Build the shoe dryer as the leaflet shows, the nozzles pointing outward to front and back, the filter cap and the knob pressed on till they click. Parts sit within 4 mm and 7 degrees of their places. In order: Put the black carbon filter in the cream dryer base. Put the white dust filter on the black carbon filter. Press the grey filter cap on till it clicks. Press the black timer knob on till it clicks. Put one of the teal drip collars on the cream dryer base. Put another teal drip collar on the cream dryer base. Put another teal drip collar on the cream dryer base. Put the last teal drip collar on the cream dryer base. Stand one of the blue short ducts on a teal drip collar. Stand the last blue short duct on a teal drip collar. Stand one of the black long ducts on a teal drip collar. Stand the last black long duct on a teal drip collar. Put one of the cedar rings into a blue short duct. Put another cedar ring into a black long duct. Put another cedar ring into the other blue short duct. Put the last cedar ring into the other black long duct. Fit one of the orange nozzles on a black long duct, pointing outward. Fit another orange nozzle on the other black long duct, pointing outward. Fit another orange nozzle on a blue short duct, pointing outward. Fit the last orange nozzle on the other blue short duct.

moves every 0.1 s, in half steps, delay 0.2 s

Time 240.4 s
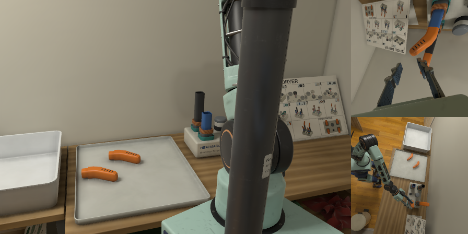C521 R590571549520540589416554495051e533489431

R495498505477494473500
R493500505476492475500
R495500503478492477500
R499498504482494480500
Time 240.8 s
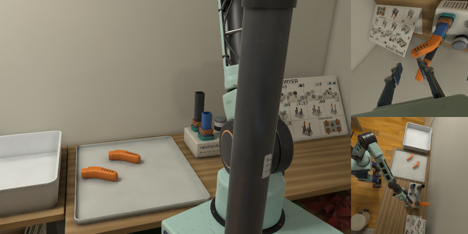C521 R589570550527552581431569478051e533488428

R497498504480492480500
R495496503478490477500
R495498503476488477500
R487504506474486478500
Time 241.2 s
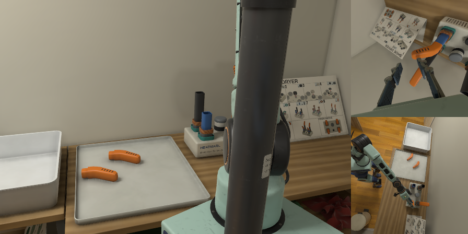C521 R588570551532560574445575463051e545486425

R491506506471488480500
R495506505473488480500
R495506503473486480500
R493506505473484480500
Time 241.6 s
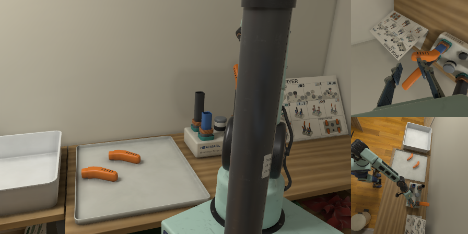C521 R587570552537568564462574444051e553488427

R493508505473486482500
R495510503471486482500
R495508503471484482500
R495510505473484484500
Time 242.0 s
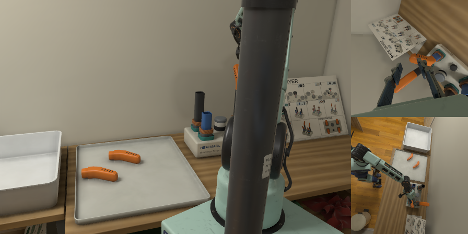C521 R586571553540574553479564426051e556492432

R495510505472484486500
R493512505472484486500
R495512505470484486500
R495512505470484488500
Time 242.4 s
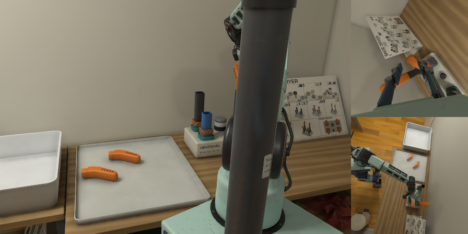C521 R585573554544580541495548412051e557498439

R495512505471482490500
R495514503471482490500
R497518504471482490500
R495522505471482492500
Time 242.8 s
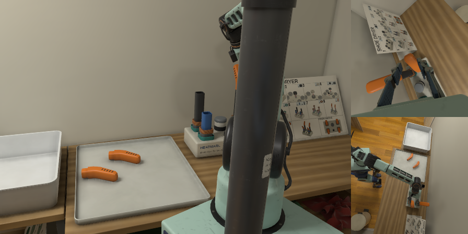C521 R583576555546584528511527404051e556506448

R495528503475486493500
R495534503482490496500
R500534502488494498500
R500528500
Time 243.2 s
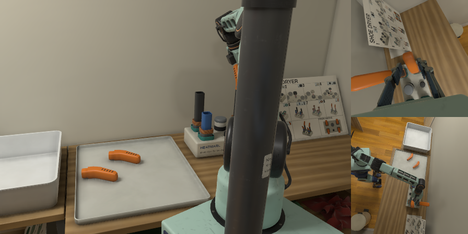C521 R583580556548586517523507403051e553517457

R500520500
R500508500
hold
hold
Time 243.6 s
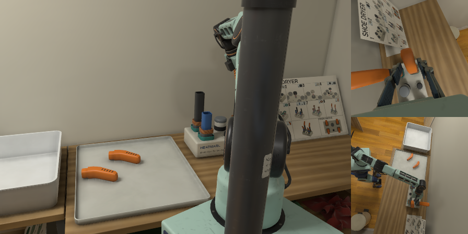C521 R582586556549586513527499404051e553521459

hold
R500500500
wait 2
R500512498
R500524498
R500530498
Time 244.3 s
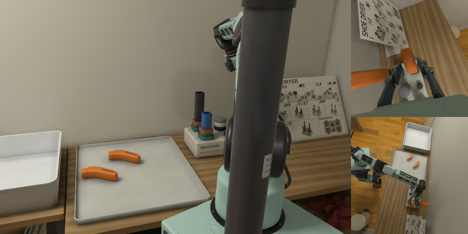C521 R582587556549586513527500404051e553521459

R500528498
R500522500
R500516500
R500510500
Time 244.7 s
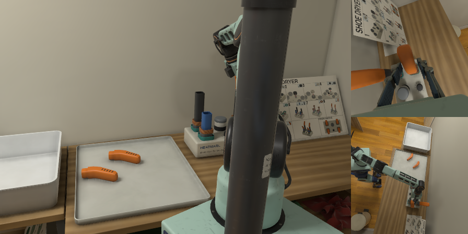C521 R582593555549586513527500404051e554521459

hold
R500500500
R500500500500500500460
R500500500500500500460
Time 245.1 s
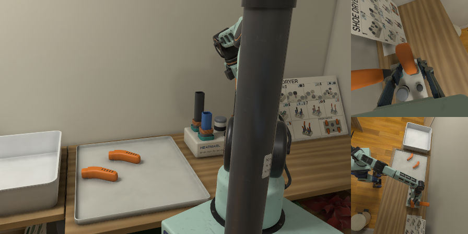C521 R582595555549586513527500404051e554522459

R500500500500500500460
R500500500500500500460
hold
hold
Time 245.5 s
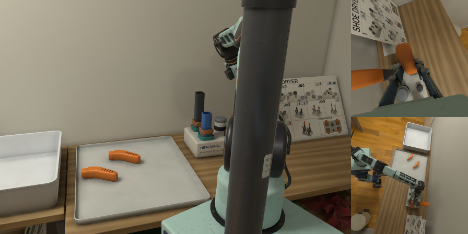C521 R582595555549586513527500404035e554522459

hold
hold
R500478500e490492498
R498456500
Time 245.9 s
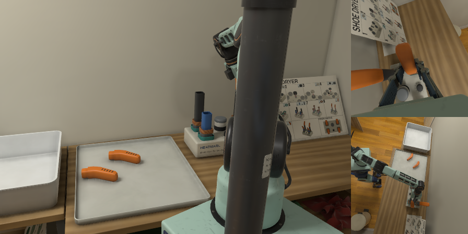C521 R582595555549586513527500404035e554522459

R489438502498492502500
R479438504495482503500
R470450506495474505500
R464464507495470507500
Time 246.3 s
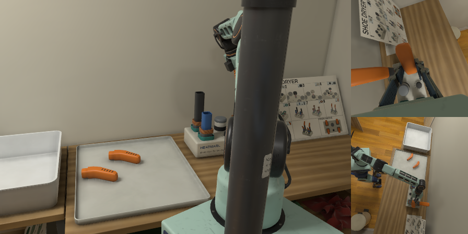C521 R581585556547587514531499405035e552519459

R460472508495468507500
R458478508495466507500
R460480508496464507500
R460480506497464505500
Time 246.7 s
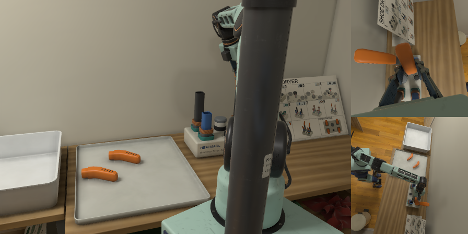C521 R572578557539590520552497415035e553515456

R460482508497466505500
R458484508497466505500
R460486508499466504500
R460486508501464504500
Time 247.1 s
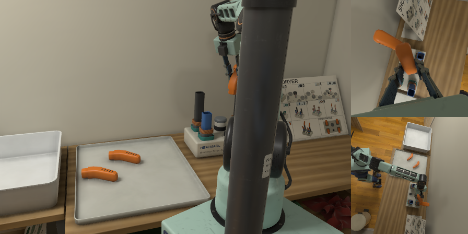C521 R563573559529592527573497431035e554512453

R460486508501464504500
R460486508501466504500
R460486508502466502500
R460486506504464503500
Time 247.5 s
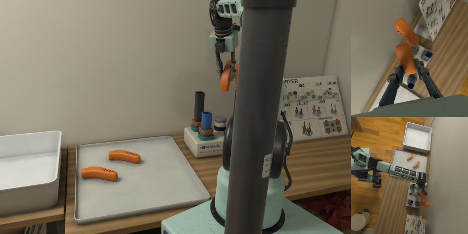C521 R555571561518593533588500453035e556510451

R460488508506464501500
R460488506506466501500
R458490508506466501500
R460492508506466501500
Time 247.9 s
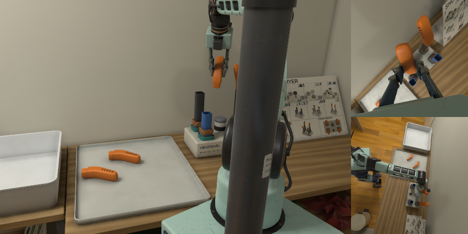C521 R546568563507592539598502479035e558509450

R462492509506466501500e520510502
R460494506508466500500e524510503
R462498507510468500500e526512501
R462502507510468500500e522512502
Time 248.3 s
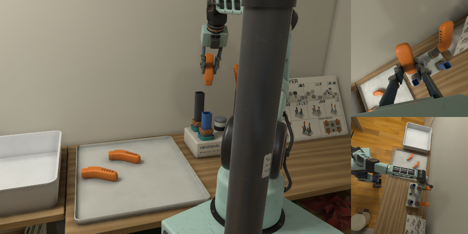C521 R537566565496590543600502504035e561509449

R472514507508476500500e518510504
R483526503504484499500
R489528502
R496520501
